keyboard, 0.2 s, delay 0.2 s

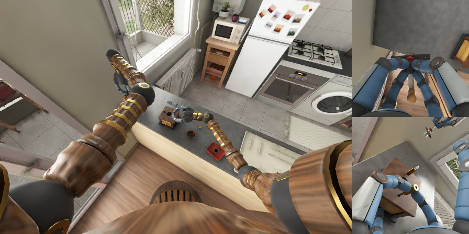R -20 809 589, -87 31 39, 41 -1 91, 9, tips 0 -12 162, 121 0 174, 0 17 163, -121 0 175. L -379 694 725, 0 100 -1, 84 0 54, 17, tips 0 17 178, 18 -1 178, 0 -20 179, -19 0 179. Base. Camera 1866, 0 83 56, 100 0 0

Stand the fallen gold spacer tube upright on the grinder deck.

R> f5 k1 l2 x9 L> x16 index 0 1 -1
